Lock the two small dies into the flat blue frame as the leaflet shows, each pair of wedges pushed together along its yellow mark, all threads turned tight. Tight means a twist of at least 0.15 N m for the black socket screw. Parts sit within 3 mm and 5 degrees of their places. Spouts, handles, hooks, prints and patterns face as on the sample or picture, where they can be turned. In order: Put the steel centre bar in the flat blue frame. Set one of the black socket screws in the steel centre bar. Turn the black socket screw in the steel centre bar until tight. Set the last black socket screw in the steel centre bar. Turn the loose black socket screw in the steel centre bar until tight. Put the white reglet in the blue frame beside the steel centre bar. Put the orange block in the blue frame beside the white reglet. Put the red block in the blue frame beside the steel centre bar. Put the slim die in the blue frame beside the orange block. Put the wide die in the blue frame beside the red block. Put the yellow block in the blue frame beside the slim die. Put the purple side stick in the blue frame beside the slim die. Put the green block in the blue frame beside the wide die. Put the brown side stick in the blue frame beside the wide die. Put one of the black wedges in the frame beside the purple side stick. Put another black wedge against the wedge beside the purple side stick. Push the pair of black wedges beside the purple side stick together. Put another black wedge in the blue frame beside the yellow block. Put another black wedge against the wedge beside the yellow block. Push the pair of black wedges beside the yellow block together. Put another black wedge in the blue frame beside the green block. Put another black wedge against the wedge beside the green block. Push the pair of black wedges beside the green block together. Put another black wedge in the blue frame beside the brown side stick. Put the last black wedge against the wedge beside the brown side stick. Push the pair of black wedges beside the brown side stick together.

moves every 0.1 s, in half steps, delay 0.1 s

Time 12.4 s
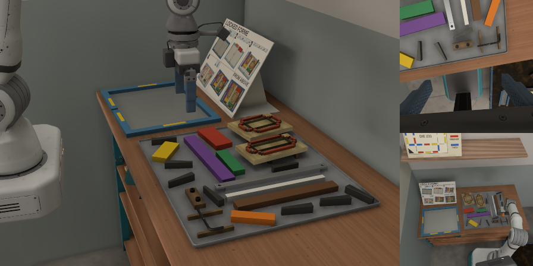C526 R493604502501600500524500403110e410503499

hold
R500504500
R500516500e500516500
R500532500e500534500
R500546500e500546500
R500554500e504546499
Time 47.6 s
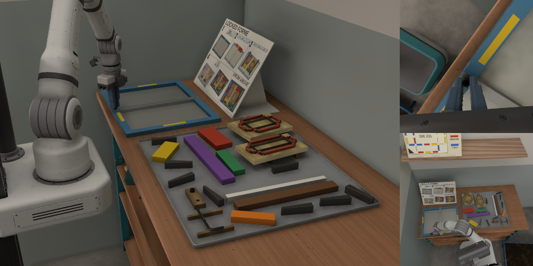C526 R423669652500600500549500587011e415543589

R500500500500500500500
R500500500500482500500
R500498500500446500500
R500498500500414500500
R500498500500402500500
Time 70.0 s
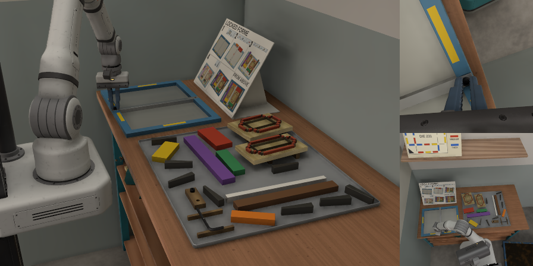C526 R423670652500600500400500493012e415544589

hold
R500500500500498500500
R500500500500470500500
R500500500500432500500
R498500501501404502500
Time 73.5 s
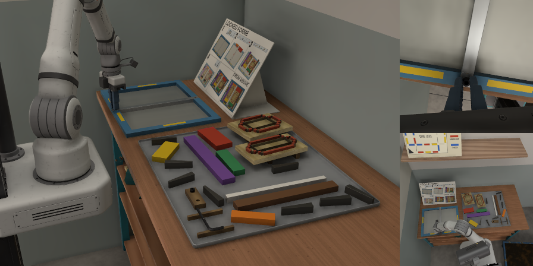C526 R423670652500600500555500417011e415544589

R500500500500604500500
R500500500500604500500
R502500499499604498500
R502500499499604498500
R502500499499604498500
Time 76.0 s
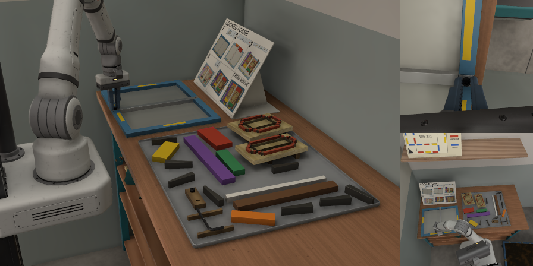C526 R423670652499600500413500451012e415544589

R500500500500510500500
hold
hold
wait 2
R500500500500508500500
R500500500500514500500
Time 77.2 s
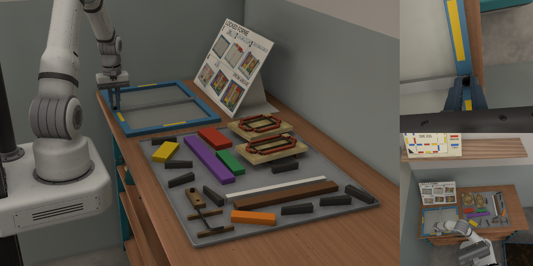C526 R423670652500600500405500469012e415544589

R499500498500508500500
R499500498500514500500
R499500498500518500500
R500500500500518500500
hold
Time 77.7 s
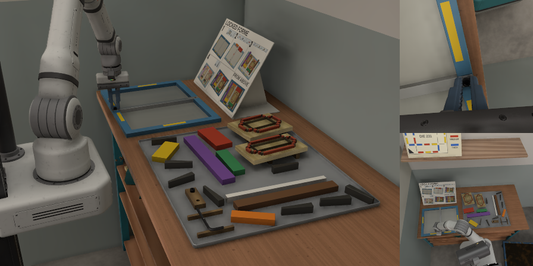C526 R423670652500600500402500479012e415544589

hold
hold
R500500500498500501510
R500500500500500500507
R500500500500500500500
hold
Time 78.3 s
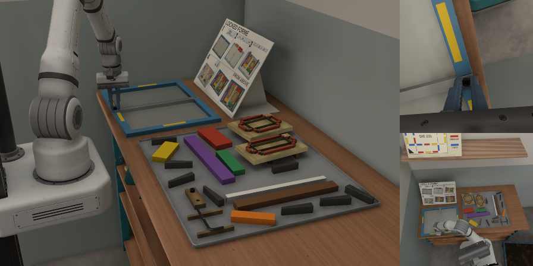C526 R423670652500600500402500481017e415544589

hold
hold
R499498498500480500500
R500498500500442500500
R500500500500412500500
R500500500501400502500
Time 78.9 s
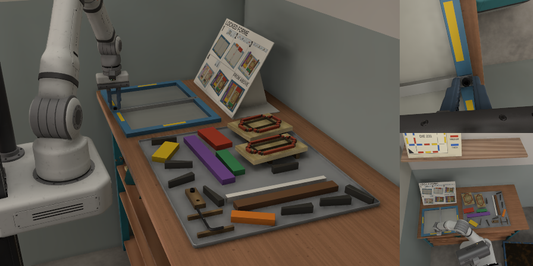C526 R423670652500600500410500457019e415544589

R500500500501400502500
R500498500500400500500
R500500500500420500500
R500500500498458501500
R502500499498488501500
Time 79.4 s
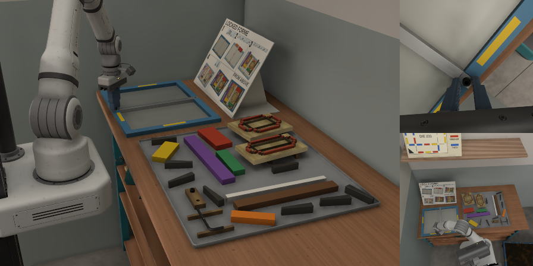C526 R423670652500600500466500406019e415544589

R500500500
hold
R500500500502500499489
hold
R499498498500500500500
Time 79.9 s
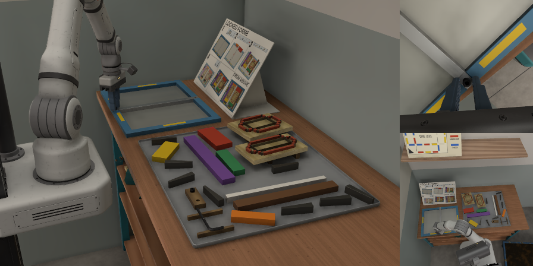C526 R423670652500600500468500405019e415544589

hold
hold
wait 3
R500500500500510500500
R500500500500520500500
R500500500500524500500
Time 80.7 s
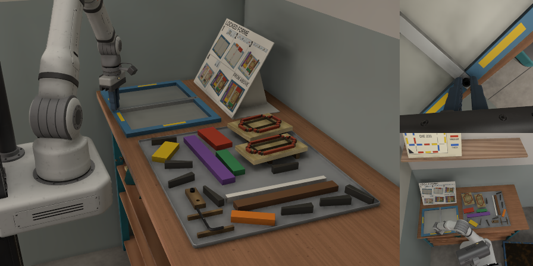C526 R423670652500600500464500407012e415544589

R500500500500522500500
R500500500500516500492
hold
hold
hold
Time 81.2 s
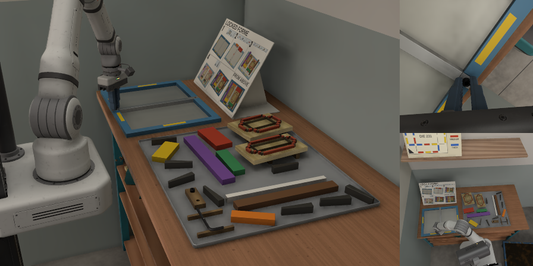C526 R423670652500600500451500413011e415544589

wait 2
R500500500500508500500
R500500500500518500500
R500500500500524500500
R500500500500524500500
hold
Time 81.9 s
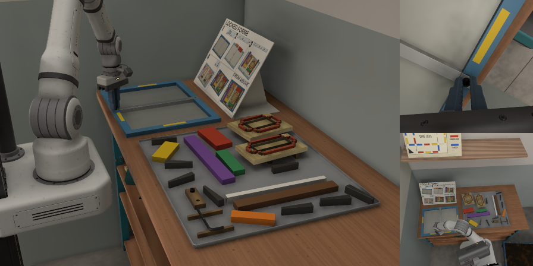C526 R423670652500600500439500421011e415544589

R500498500500506500504
hold
hold
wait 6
R500498500500510500500
R500498500500520500500
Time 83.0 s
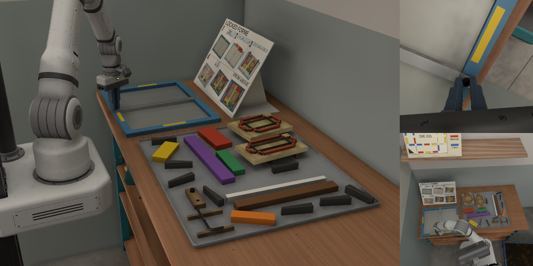C526 R423670652500600500436500423011e415544589

R500498500500526500500
R500498500500526500500
R500498500500518500500
hold
hold
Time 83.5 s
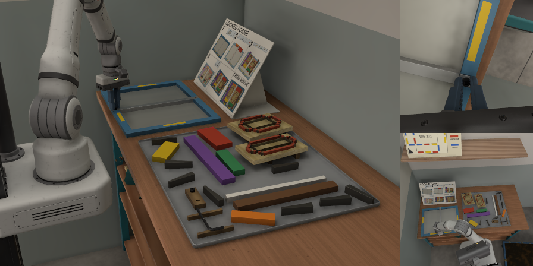C526 R423670652500600500425500434011e415544589

R500498500500514500500
R500498500500526500500
R500498500500534500500
R500498500500536500500
R500498500499536498490
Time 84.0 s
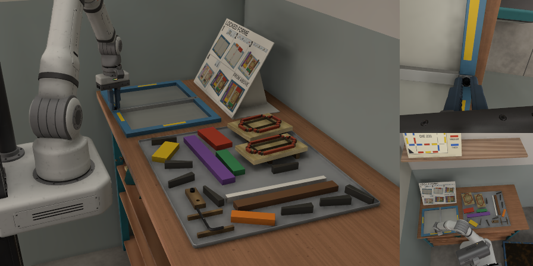C526 R423670652499600500413499450012e415544589

R500498500499532498500
R500498500500520500500
hold
hold
R500498500500502500500
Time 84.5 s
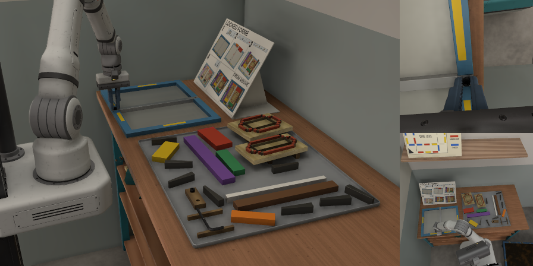C526 R423670652500600500407500464012e415544589

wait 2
R500498500500508500500
R500498500500514500500
R499498498500518500500
R499498498500516500500
R499498498500512500500
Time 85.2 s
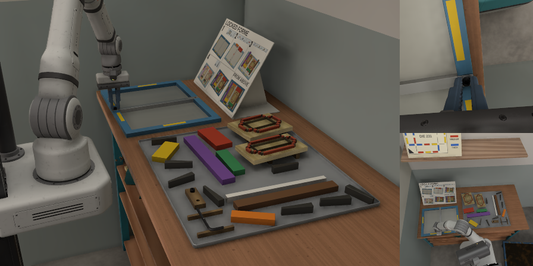C526 R423670652500600500404500472012e415544589

hold
hold
R500498500500510500500
R500498500500518500500
R500498500500524500500
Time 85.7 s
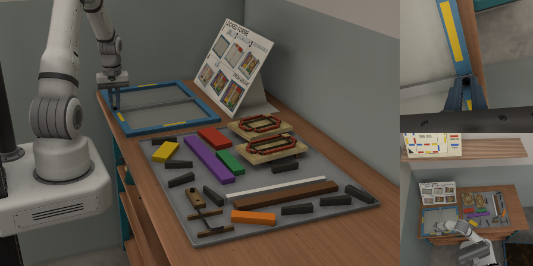C526 R423670652500600500402500478012e415544589

R500498500500524500500
R500498500498516501500
hold
hold
R499498498500500500510
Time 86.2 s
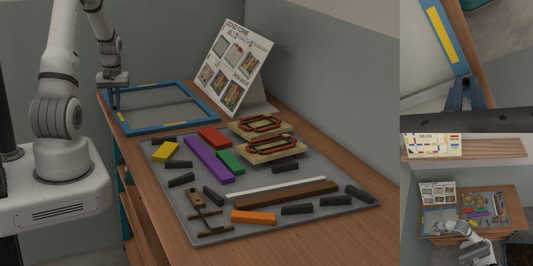C526 R423670652500600500400500493011e415544589

R499498498500500500508
hold
hold
R500500500500492500500
R500500500500460500500
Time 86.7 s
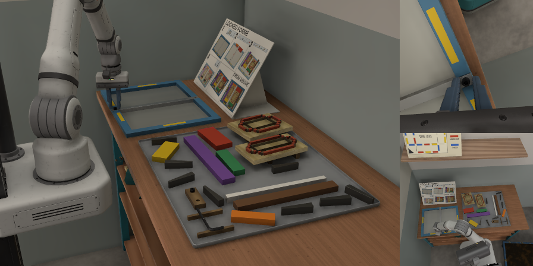C526 R423670652500600500400500493019e415544589

R500500500501426502500
R500500500501404502500
R502500499501400502500
R500500500500398500500
R500498500500406500500
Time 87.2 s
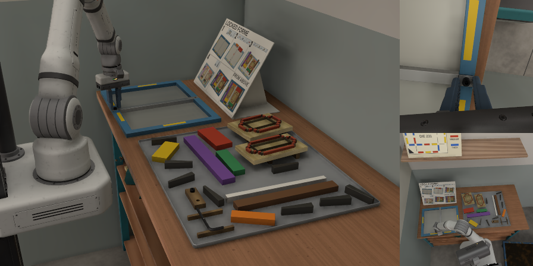C526 R423670652500600500427500432019e415544589

R500498500500438500500
hold
R500500500
R500500500500500500500
hold
R500500500
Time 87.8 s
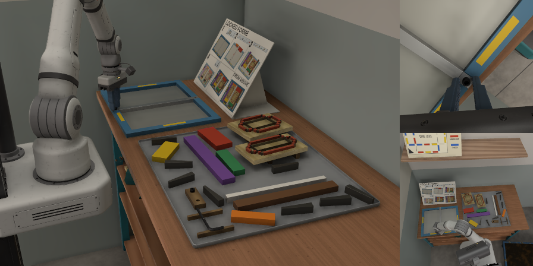C526 R423670652500600500456500410019e415544589

hold
hold
R500502500
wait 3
R500500500500500500489
hold
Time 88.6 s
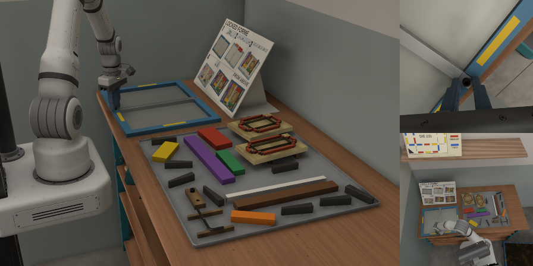C526 R423670652500600500456500410019e415544589

hold
hold
hold
R500498500500500500495
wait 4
R500496500
hold
hold
R500496500500510500500
R500496500500518500500
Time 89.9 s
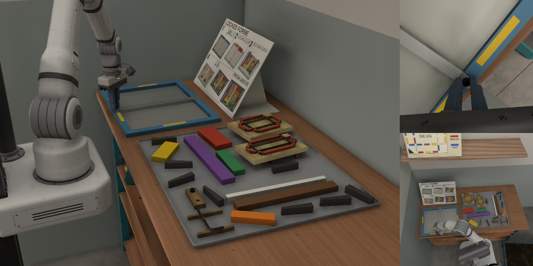C526 R423670652500600500454500411011e415544589

R500496500500524500500
R500496500500522500500
R500496500500516500500
hold
hold
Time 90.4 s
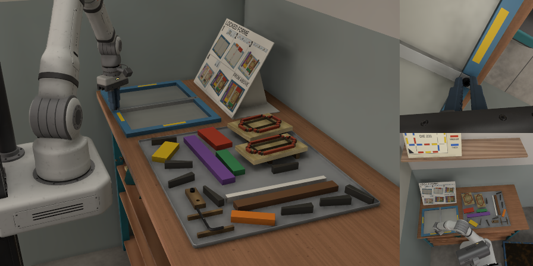C526 R423670652500600500441500419011e415544589

R500496500500508500500
R500496500500518500500
R500496500500524500500
R500498500500524500500
R500498500500518500500
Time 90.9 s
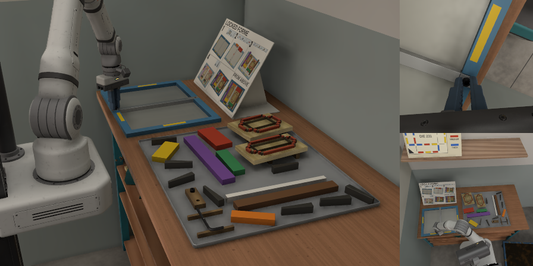C526 R423670652500600500431499428011e415544589

hold
hold
R500498500500502500510
hold
hold
hold
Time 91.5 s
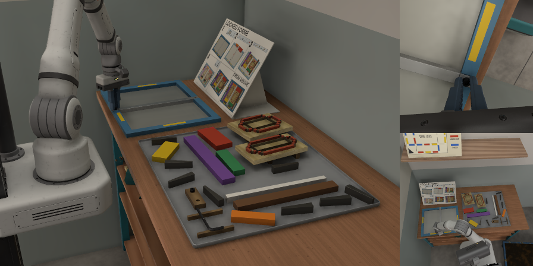C526 R423670652499600500428499430019e415544589

hold
R500498500
R500492500
R500468500500496500500
R503446493500492500500
R519440465500484500500
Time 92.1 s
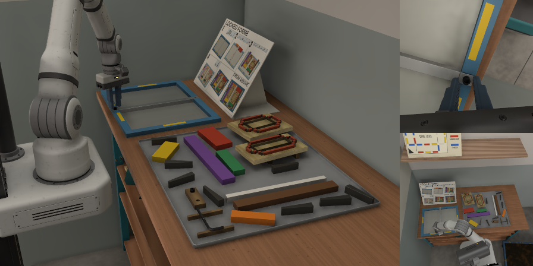C526 R423666652500600500429499429021e414541586

R536450430500478500500
R549468407500476500500
R554484396500480500500
R557496394500480500500
R557498394500480500500
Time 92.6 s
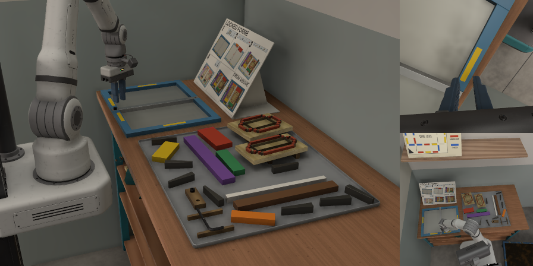C526 R433657633500600500442500418021e417533567

R556496392500480500500
R556496392499480498500
R557498394499478498500
R557498394497478500500
R557498394498480501500
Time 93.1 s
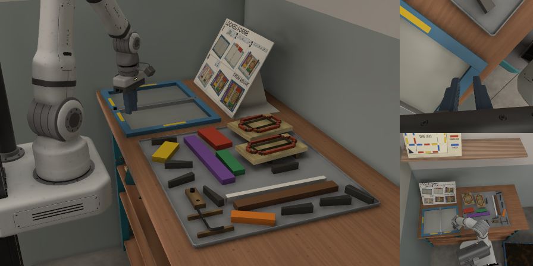C526 R447657606500600501458501409021e417528550

R559496392500480500500
R559496392499480498500
R557496394499478498500
R557498394499478498500
R559498392499480498500
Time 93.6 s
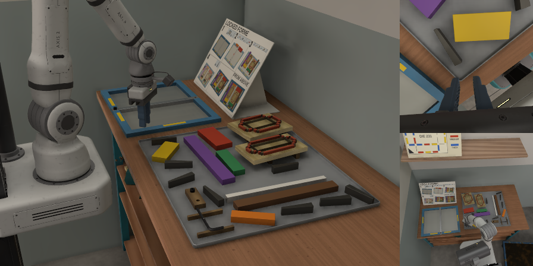C526 R461656579499600501475501403021e415527539

R559496392499480498500
R559496392497480500500
R559498392497478500500
R559498392497478500500
R559498392500478500500
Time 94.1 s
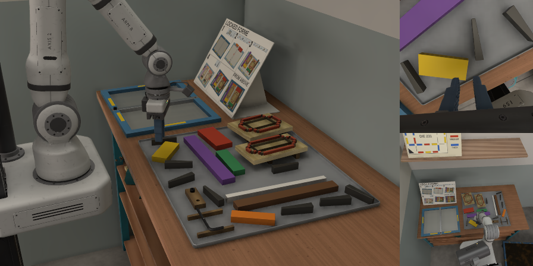C526 R474655555500600501491501400021e416527536

R559496392500480500500
R561498393499482498500
R561498393497482500500
R560504394497482500500
R554510400497480500500
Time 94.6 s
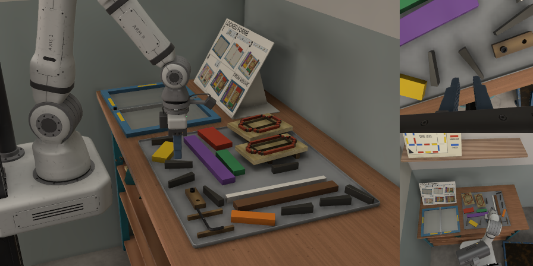C526 R488655528500600501509501400021e425528532

R542522424499480498500
R526530454499482498500
R513524481
hold
R502500499
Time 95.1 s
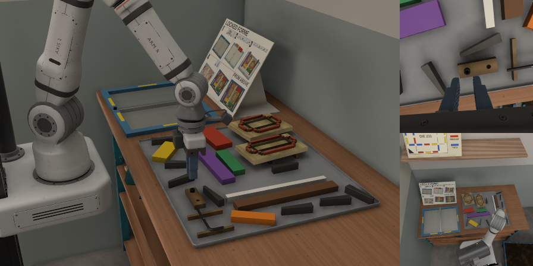C526 R497660512500600500523500403021e437531526

R500500500500500500500
R502500499
hold
hold
R498516501
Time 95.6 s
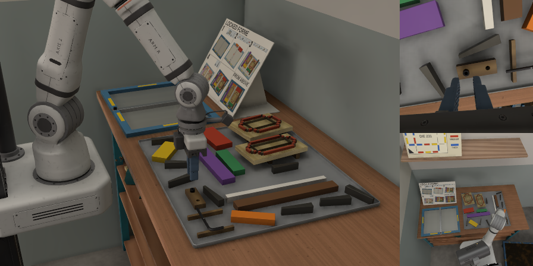C526 R497660512500600500523500403021e437531526

R498534501
R500542500
R500536500
R498530501
R498526501
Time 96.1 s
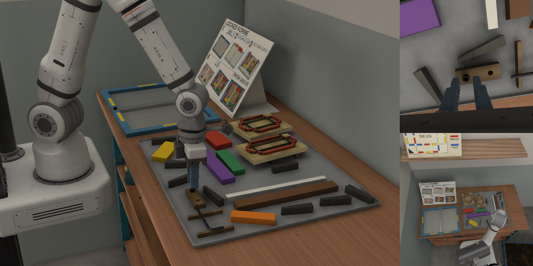C526 R497667512500600500523500403021e444534524

R500516500
hold
hold
hold
R500500500500500500479
hold
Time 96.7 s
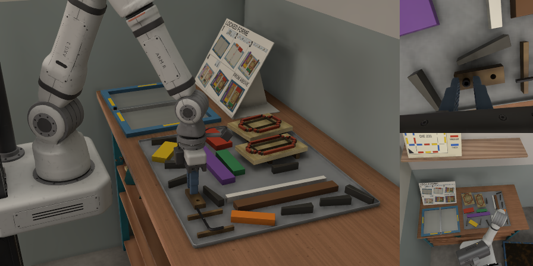C526 R497670512500600500523500403021e446535524

hold
hold
hold
hold
R500486500500498500500
R500460500500494500500
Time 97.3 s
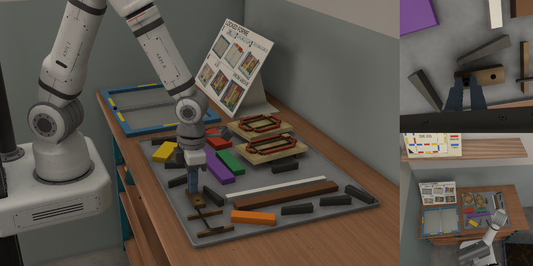C526 R497670512500600500524500403010e445534524

R501438504500486500500
R498430514500476500500
R499440540500468500500
R500458576500466500500
R500478603500464500500
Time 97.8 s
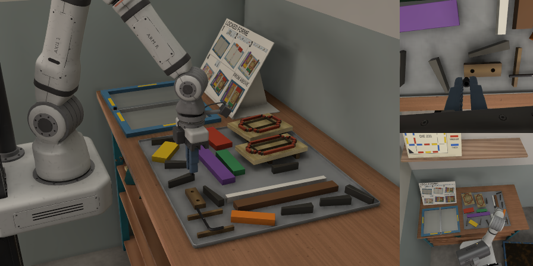C526 R496655519500600500543500410010e433530529

R500492615501464502500
R500498618501464502500
R498500619501466502500
R499500620502464499500
R499500620502464499500
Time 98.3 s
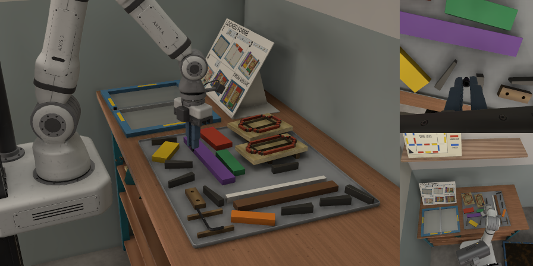C526 R496654549500600499569499427010e432530538

R499502620503464500500
R498502619501464502500
R498502619503464500500
R499500620502464499500
R499502620503464500500
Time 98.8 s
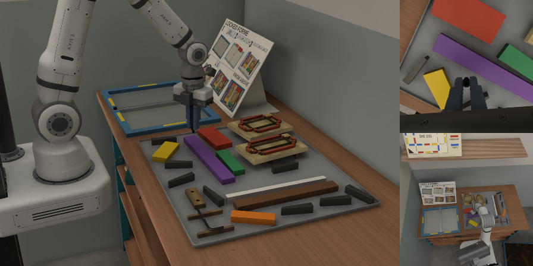C526 R496654579500600499588500452010e436532548

R499502620501464502500
R501502619501464502500
R499502620502464499500
R499502620502464499500
R499502620503464500500
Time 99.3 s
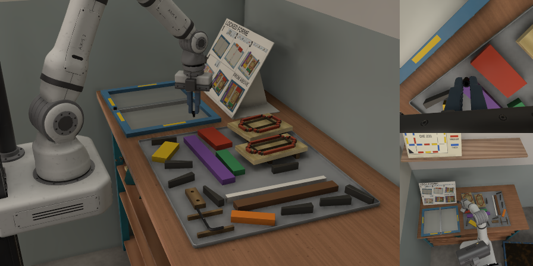C526 R496654606500600500598500479010e440536559

R501500619501464502500
R501500619501464502500
R499500620502464499500
R498502619502464499500
R498502619502464499500
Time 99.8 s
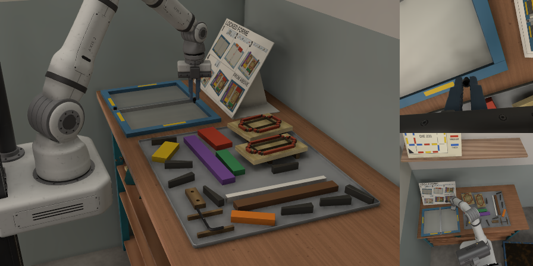C526 R496654639500600500599500513010e446546579

R498500619501464502500
R498500619501466502500
R500502618502468499500
R500508615502468499500
R500514610502466499500
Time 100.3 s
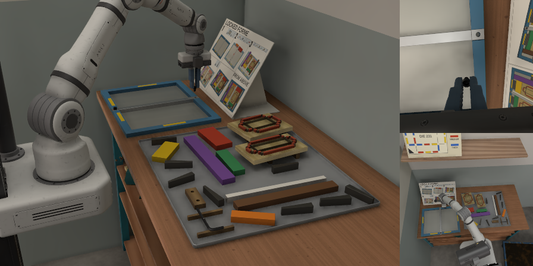C526 R496654666500600500592500539010e448557593

R501524588501466502500
R499534554501470502500
R499530523502478499500
R500516507502488499500
hold
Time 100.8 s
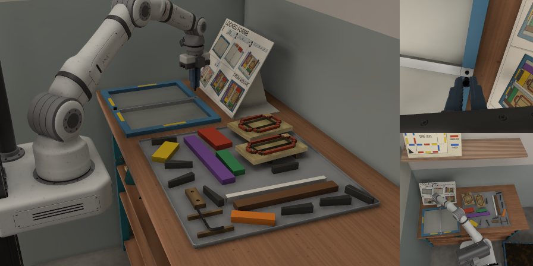C526 R496661681500600500579500561010e451573606

hold
hold
R499512498
R500526497
R503532498
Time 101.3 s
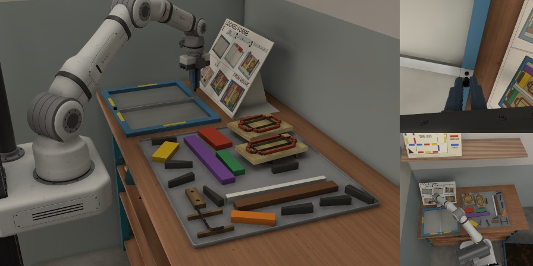C526 R496663681500600500579500561010e451574606

R502524499
hold
R499504498
R500500500
hold
hold
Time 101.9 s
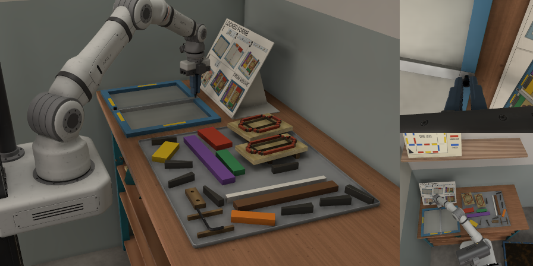C526 R496667681500600500579500561010e452575607

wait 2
R500504500
R500508500
R500510500
R500510500
R499510498
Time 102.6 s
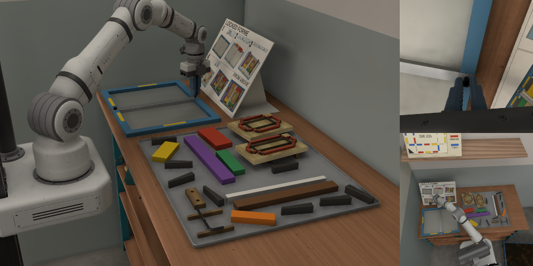C526 R496669681500600500579500561010e452576607

R499510498
R500500500
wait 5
R500500500500500500510
R500500500500500500509
hold
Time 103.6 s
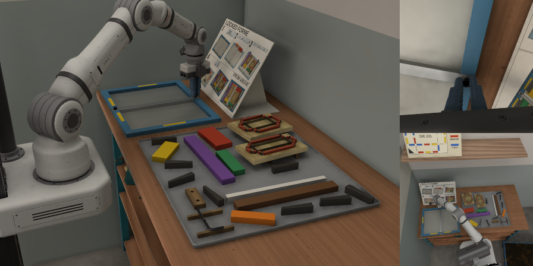C526 R496669681500600500579500561010e452576607

hold
hold
R500498500500474500500
R500498500500436500500
R499498498500408500500
